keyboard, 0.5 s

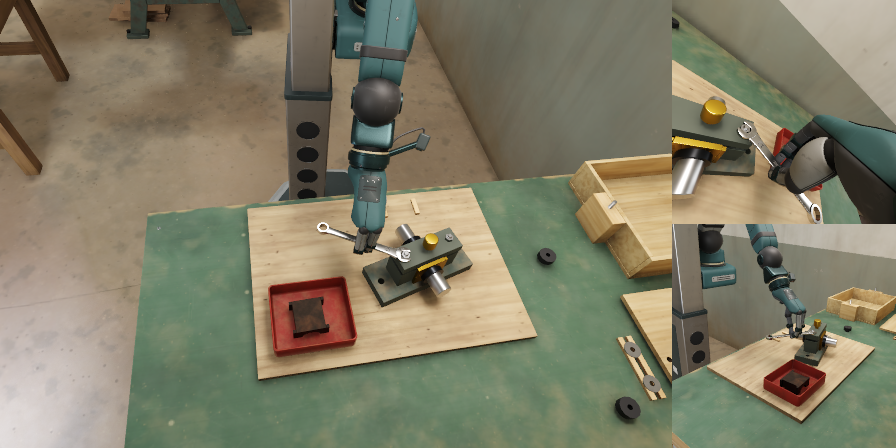R 92 612 394, 1 100 -2, -10 -2 -99, 7, tips 17 36 123, 19 60 126, 3 56 125. Base. Camera 725, 5 82 57, 100 -7 0

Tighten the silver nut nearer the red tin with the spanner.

> d6 f2 w12 x7 thumb -1 0 -1
